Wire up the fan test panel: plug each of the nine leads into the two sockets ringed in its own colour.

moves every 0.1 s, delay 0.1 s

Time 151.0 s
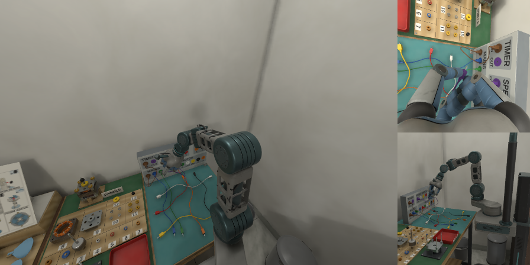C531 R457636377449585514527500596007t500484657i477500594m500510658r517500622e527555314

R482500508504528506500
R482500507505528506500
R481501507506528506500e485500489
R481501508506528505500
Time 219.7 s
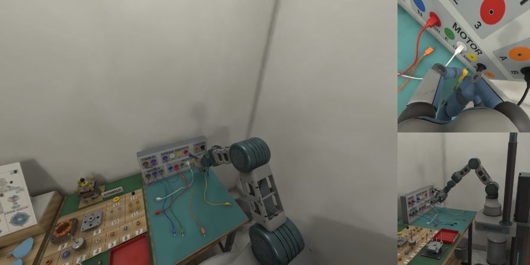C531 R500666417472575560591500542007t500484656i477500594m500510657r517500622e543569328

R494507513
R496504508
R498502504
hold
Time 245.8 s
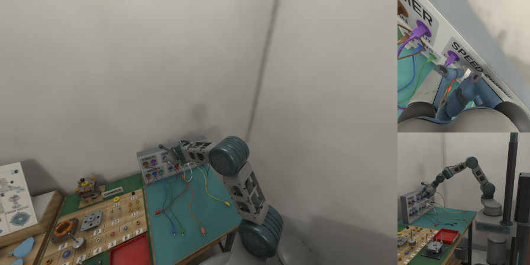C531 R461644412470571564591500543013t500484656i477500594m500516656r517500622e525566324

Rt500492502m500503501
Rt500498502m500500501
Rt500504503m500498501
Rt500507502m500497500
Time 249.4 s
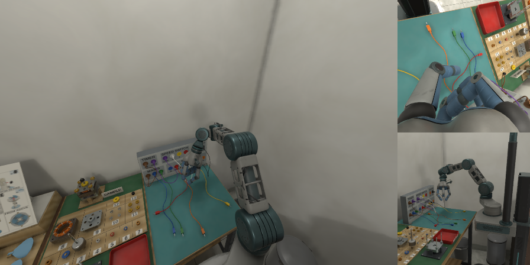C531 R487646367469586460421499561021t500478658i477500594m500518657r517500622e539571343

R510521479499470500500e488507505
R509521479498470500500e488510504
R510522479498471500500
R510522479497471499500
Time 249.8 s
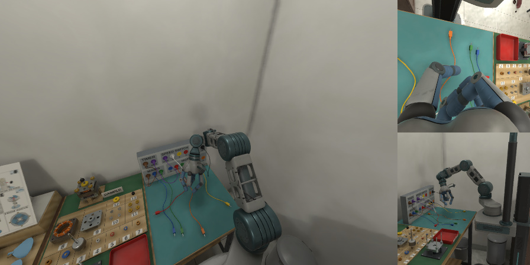C531 R492655358488585449402499522021t500478658i477500594m500518657r517500622e534574346

R510521479497471499500
R508519480497473499500
R508517482498476500500
R506514486499481500500
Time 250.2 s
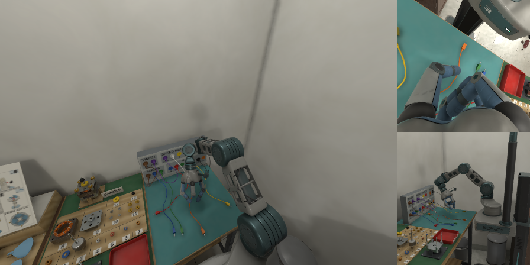C531 R497664349511583445402500481021t500478658i477500594m500518657r517500622e530581345

R504509490499487499500
R502505494499493499500
hold
hold
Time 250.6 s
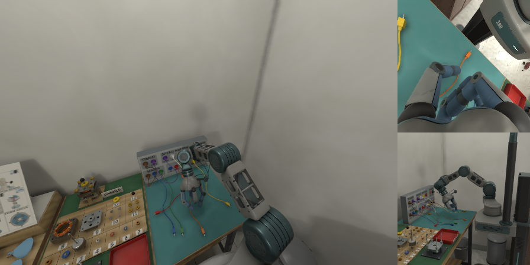C531 R499668345522582447408500461021t500478658i477500594m500518657r517500622e527585343

R501500500500500500500
hold
hold
R502503495499500499500
R505507489497501499500
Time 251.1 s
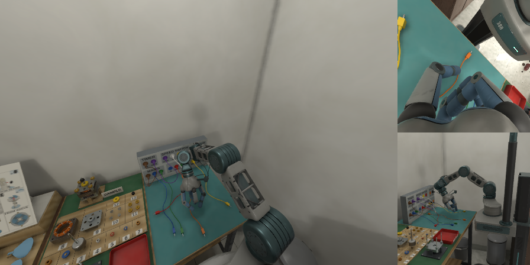C531 R499668345523582447408500460021t500478658i477500594m500518657r517500622e527586343

R509513480494502498500
R512518473492502497500
R512522470492502496500
R512524472492502497500
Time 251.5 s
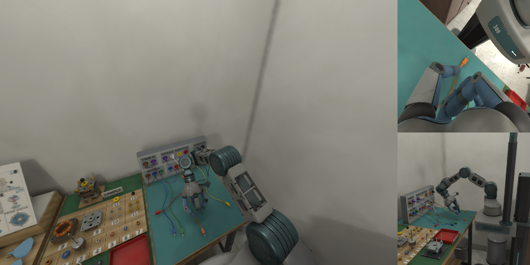C531 R502673337524577441407500462021t500478658i477500594m500518657r517500622e528589342

R509524479495502498500
R506523486497501499500
R503517493e502518496
R501510498
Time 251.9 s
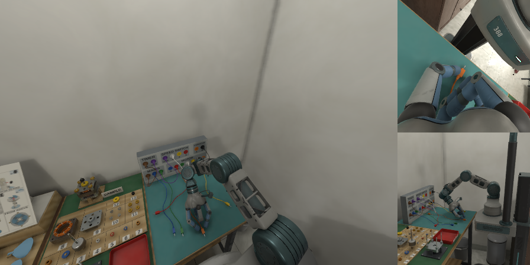C531 R506683328525571434407500464021t500478658i477500594m500518657r517500622e529596340

R500504500
R500501500
hold
hold
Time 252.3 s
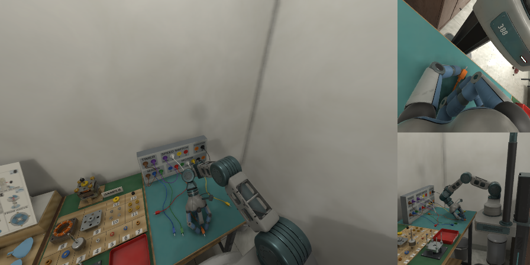C531 R506685327525571434407500464021t500478658i477500594m500518657r517500622e530599340

Rt500506500m500492500
hold
Rt500505500m500491499
hold
Rt500503500m500492498
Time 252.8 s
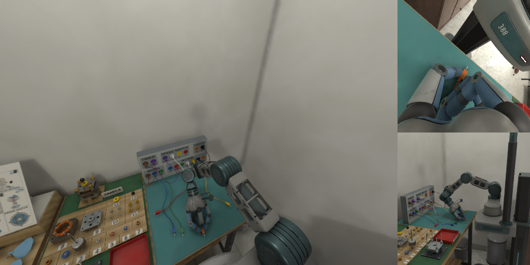C531 R506685327525571434407500464010t500483658i477500594m500512657r517500622e530599339

Rt500504498m500490496
Rt500505498m500487495
Rt500506496m500486493
Rt500508495m500485491
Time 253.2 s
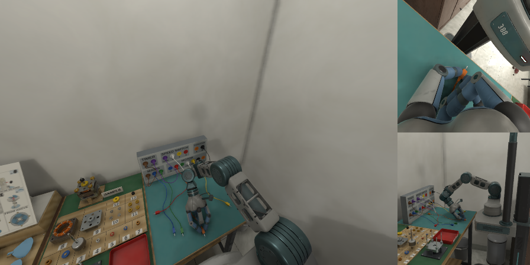C531 R506685327525571434407500464008t500482658i477500594m500509658r517500622e530599340

Rt500510494m500488492
hold
hold
hold
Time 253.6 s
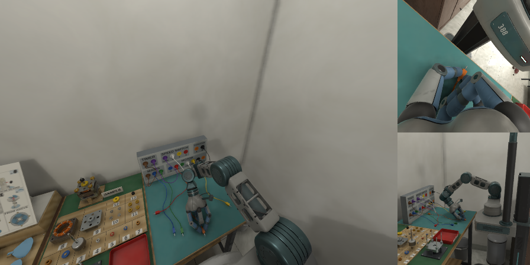C531 R506685327525571434407500464007t500483657i477500594m500509657r517500622e530599339

R500497500
R500493500
R501486500500501500500
R503481499
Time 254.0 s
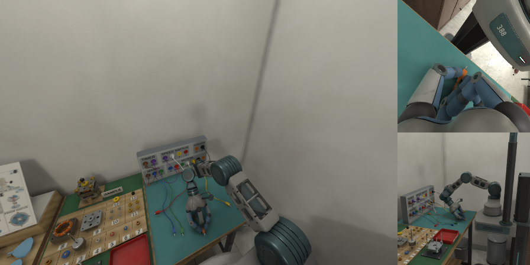C531 R506684327525571434407500464007t500483657i477500594m500509657r517500622e530598339

R507474499501502500500
R510470498501504500500
R513467498502505501500
R514466498502506501500
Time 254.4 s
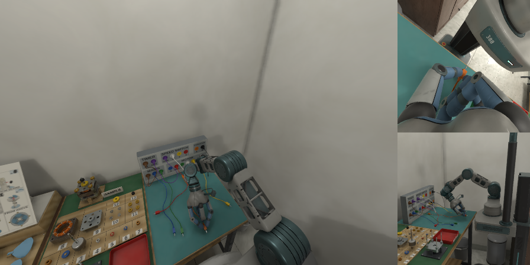C531 R509674326523572434405500468007t500483657i477500594m500509657r517500622e533589337

R515465498502506501500
R514465498502507500500
R513465500502507500500e516465488
R512465501502507500500e514465488
